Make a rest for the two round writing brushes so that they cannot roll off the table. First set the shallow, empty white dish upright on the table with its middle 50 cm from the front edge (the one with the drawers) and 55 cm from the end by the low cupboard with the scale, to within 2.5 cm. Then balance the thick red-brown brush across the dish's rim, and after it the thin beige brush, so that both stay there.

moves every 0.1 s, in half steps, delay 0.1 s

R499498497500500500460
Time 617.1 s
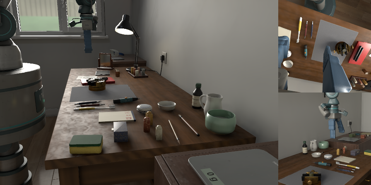C516 R436535547499600500478500598090e386403502

R510502491500500500460
R528508479503502499460
R552516462504504500500
R572522449506506500460
R588528440509508499466
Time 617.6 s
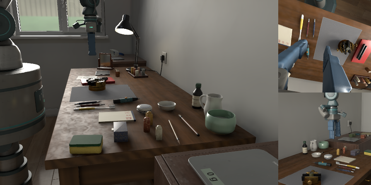C516 R443538542499600502480498598050e390404502

R597532433512510498500
R601532430512510498500
R603532429512512498500
R605532430512512498500
R605534430512512498500
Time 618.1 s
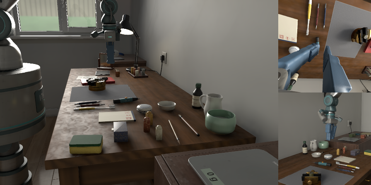C516 R469547526498599512489488599017e408410498

R605534432512514498500
R605534432514514497500
R605532432514514497500
R605532430514512497500
R605532432512512498500
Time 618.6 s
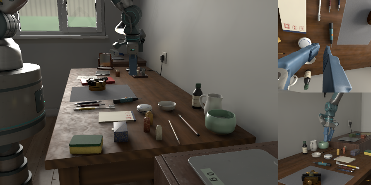C516 R496556509500597524500476597017e428422488

R605534432512512498500
R603538435512512498500
R602546439512510498500
R589556456510510497500
R572568475505508498500
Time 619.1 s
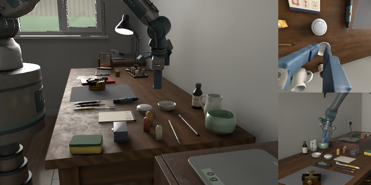C516 R523567493502594534509466593017e446442476

R547566495503504497500
R525556508
R509534510
hold
R499500504
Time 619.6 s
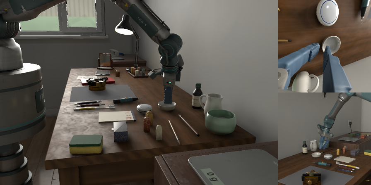C516 R532580492504593537511463592017e455459474

hold
hold
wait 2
R497494503
hold
hold
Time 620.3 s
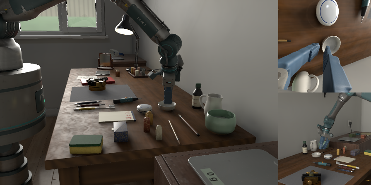C516 R532580493504593537511463592017e455459474

hold
R495512507
R493526512500502500500
R493540517
R499542519
R500538517
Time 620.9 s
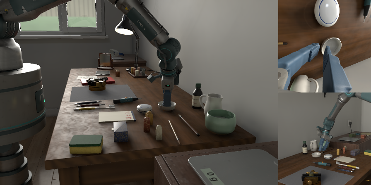C516 R531585494505593537512463592017e456461475

R499526513
R498512506
hold
hold
hold
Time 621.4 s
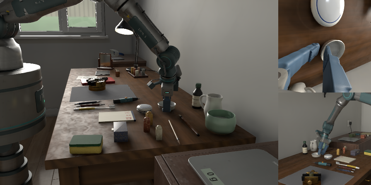C516 R531592497505593537512463592017e458466476

hold
R499500504
R499504504
R498506506
R498508506
R498508506
R498508506
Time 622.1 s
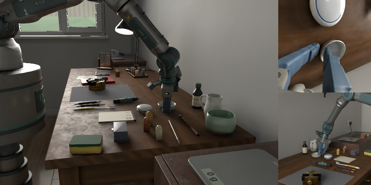C516 R531593497505593536512463592017e459467477

R499504504
R497496501
hold
hold
R497498501
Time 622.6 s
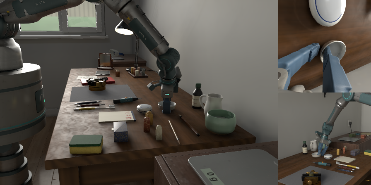C516 R532594498505593536512463592017e459467477

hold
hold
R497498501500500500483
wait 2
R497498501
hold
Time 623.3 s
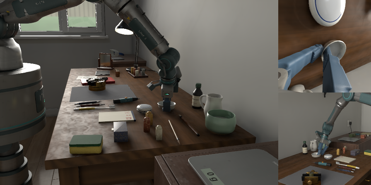C516 R531593498505593537512463592008e459467477

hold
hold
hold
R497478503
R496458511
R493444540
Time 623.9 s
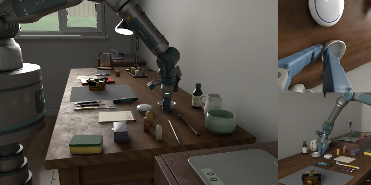C516 R531591498505593537512463592008e459467477

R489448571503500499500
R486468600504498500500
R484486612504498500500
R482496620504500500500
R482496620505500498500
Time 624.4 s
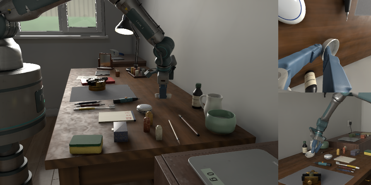C516 R529583519505592538511461592011e455459487

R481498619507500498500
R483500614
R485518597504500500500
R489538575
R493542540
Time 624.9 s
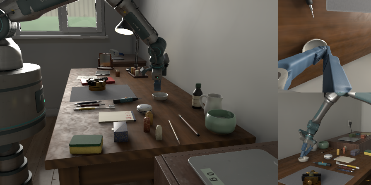C516 R524586547505591541511458590000e454459502

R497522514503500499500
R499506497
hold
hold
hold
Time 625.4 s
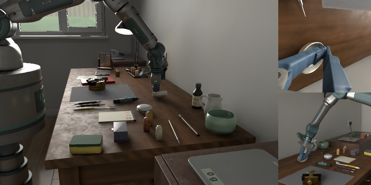C516 R524590550506590542511457590000e455464505

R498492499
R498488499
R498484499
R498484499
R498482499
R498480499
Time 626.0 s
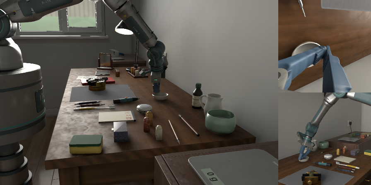C516 R524588550506590542511457590000e454462505

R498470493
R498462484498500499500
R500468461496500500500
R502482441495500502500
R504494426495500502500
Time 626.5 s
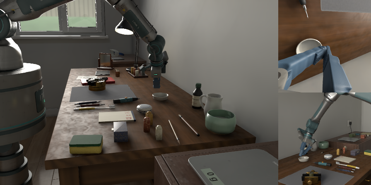C516 R524582547506591541511458590000e452457503

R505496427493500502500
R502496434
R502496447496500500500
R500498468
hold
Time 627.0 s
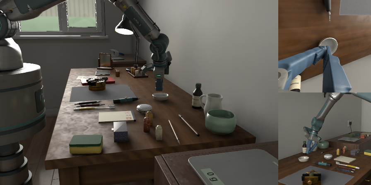C516 R526581530505593537512462592000e453455495

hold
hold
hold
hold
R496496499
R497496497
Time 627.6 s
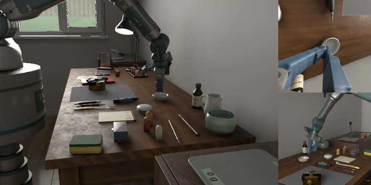C516 R526581529505593537512463592000e453455494

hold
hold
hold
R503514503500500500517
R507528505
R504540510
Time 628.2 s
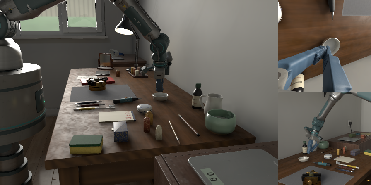C516 R526582528505593537512463592000e454456494

R503538514
R500536515
R499528513
R499516508
hold
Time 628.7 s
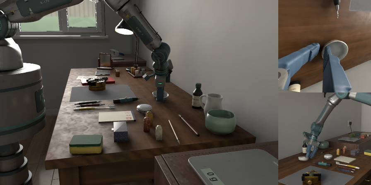C516 R527592531505593537512463592017e457464496

hold
hold
R498500499
R499506502
R499510504
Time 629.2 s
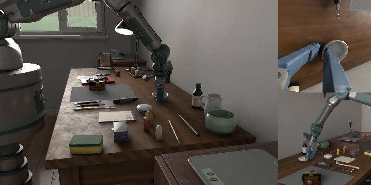C516 R527592532505593537512463592017e457465497

R498494499
hold
hold
hold
hold
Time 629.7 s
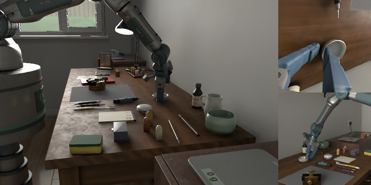C516 R527592532505593537512463592017e457465497

R498498499
R498498499500500500483
hold
hold
hold
hold
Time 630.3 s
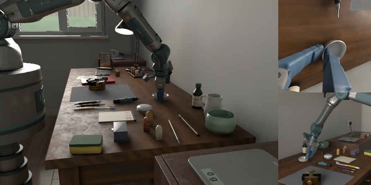C516 R527592532505593537512463592006e457465497

hold
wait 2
R495478507
R494462519502500501500
R491462544504500500500
R488482564507500498500
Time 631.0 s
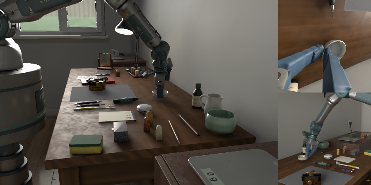C516 R527588534505593537512462592006e456462497

R486498574507500498500
R487506570507500498500
R489516549506500500500
R494524526
R497518507
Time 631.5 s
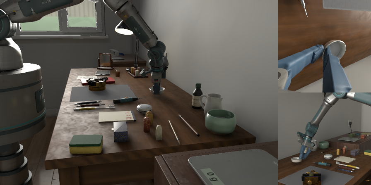C516 R524590550505591542512458590006e454463505

hold
hold
hold
R498498499
R498502499
R498504499
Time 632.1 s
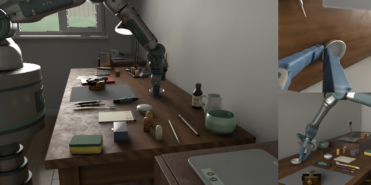C516 R524592550505591542512458590006e455465505

R498502499
R498496499
hold
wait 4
R498498499500500500510
R498498499501500498508
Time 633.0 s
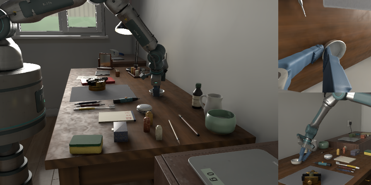C516 R524593550505591542512458590006e455466505

hold
hold
hold
hold
R497498501
R497494501
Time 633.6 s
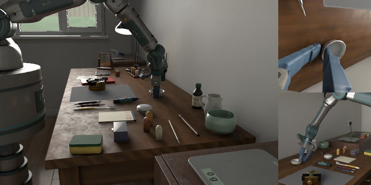C516 R524593550506590542512457590014e455465505

R497476492
R495454479
R499436454496496500500
R504432431489492500500
R519450402483486500500
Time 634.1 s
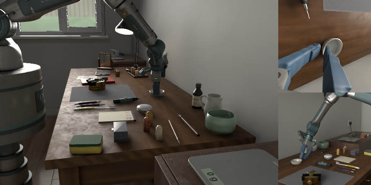C516 R524585546505591542511458590014e453459503

R529476383477482499500
R539496369471480502500
R540500367470478501500
R540500367470478499500
R536500370470480499500
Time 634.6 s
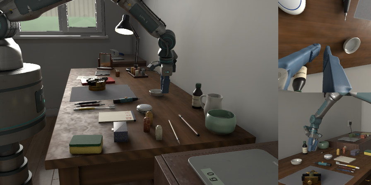C516 R532579518501597524496476597014e455459493

R535498378473482498500
R531500394478486500500
R524500419486492499500
R516500444492496499500
R509496471
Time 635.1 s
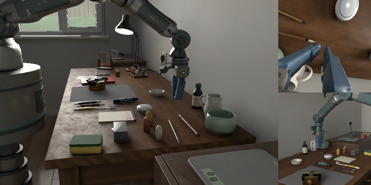C516 R541580490499600506482494598014e459466484

R502498490
R498498499
hold
R497500501498500499486
R498518499
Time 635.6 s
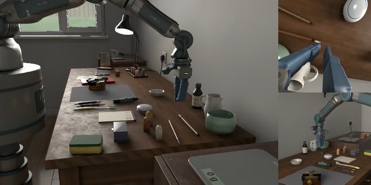C516 R543580486500600504481496598014e459468482

R496540499
R497556497
R497558497
R498546499
R497530501
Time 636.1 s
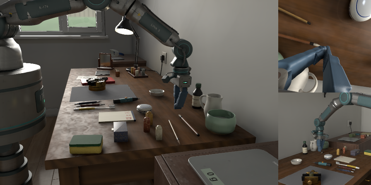C516 R542590485499600503481497598000e461475482

R497514501
hold
hold
R497496501
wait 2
R497498501
R497500501
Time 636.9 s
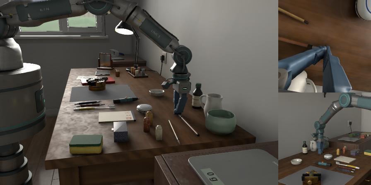C516 R542595485500600503481497598000e462478482

hold
hold
R500496489
R503496475
R504496458
R505496448
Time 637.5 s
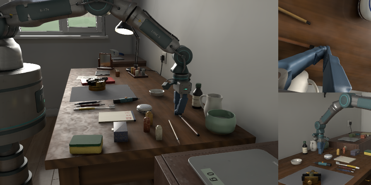C516 R543595483500600503481497598000e462479481

R507496438
R509498435
R508498436
R508496443
R506496453
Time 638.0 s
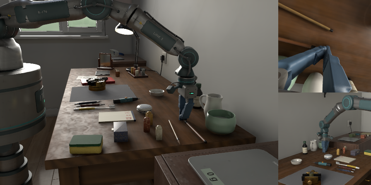C516 R546595468500600504481496598000e463483473

R503496467
R498498482
hold
hold
hold
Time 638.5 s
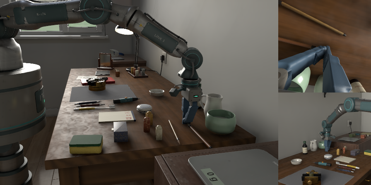C516 R547595460500600504481496598000e463486468

hold
hold
R497496503
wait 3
R497474501500506500522
R497454497501516498500
R503444471505538493500
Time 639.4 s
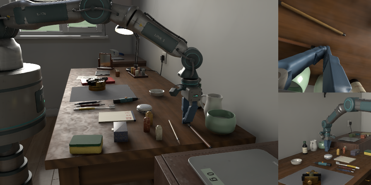C516 R547594461500600504483496598000e462485469

R505456444509562488500
R510474426511576487500
R510490426512582485500
R510498426510584485500
R510498426510584485500
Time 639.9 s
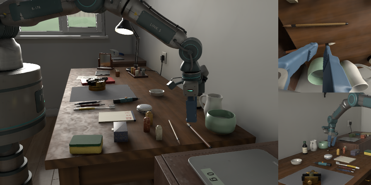C516 R550585447511599508534489593022e459476460

R510498426510582485500
R511498425510582485500
R510500420510580487500
R513500419510574487500
R511502429506556490500
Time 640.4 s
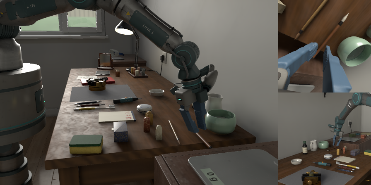C516 R553586428527596503585475546022e457475451

R507504449503536493500
R502502473
R498498493498506499500
hold
R497496503500500500500
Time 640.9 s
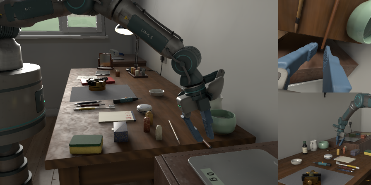C516 R555587416532595497593469518022e456479447

R497496501
hold
R499500502
R503518497
R509538493
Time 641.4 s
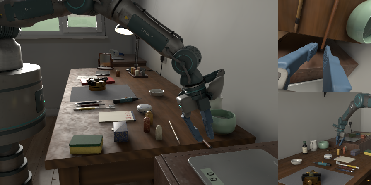C516 R556587416532595497593469518022e456479447

R512548492
R512540496
R506522500
hold
hold
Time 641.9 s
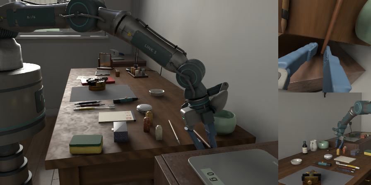C516 R559597415531595498594470518022e458493446

hold
R497496501498500499478
hold
R497496503500500500500
hold
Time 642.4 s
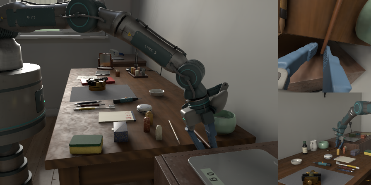C516 R559597415532595497593469518021e458492446

hold
hold
hold
hold
R497472501
R496446505
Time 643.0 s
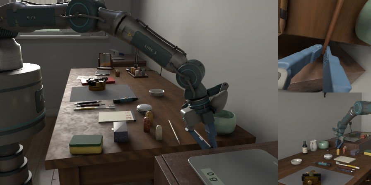C516 R559597415532595497593469518008e458492446

R492422525
R488422553
R484444590499498502500
R478474616
R475496632
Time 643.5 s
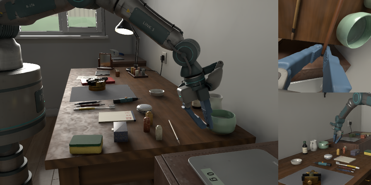C516 R556582428532595497593469519008e456474451

R475498634501500503500
R475498634500498504500
R475496634500498504500
R477496635
R475496632501498503500
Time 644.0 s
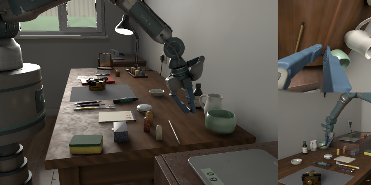C516 R550582461530595496594471520008e456461469

R475498632501498503500
R475498634500498504500
R475498634
R477498635
R477498633501498503500
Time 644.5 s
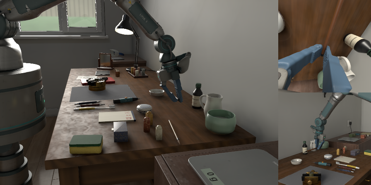C516 R544582495528596496594474521008e454457488

R475498634
R475498632
R474498630501500503500
R478506616
R483516597
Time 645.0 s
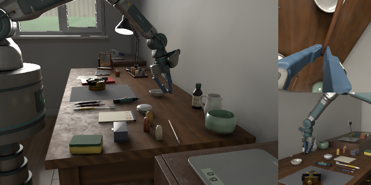C516 R538582528526597496595476521008e451457507

R489530560
R493532528
R495522507
R497506501
hold
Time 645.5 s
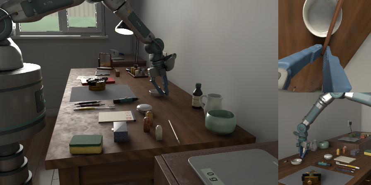C516 R535589539525597496595476521008e451464515

hold
hold
hold
R500498496
R500498494
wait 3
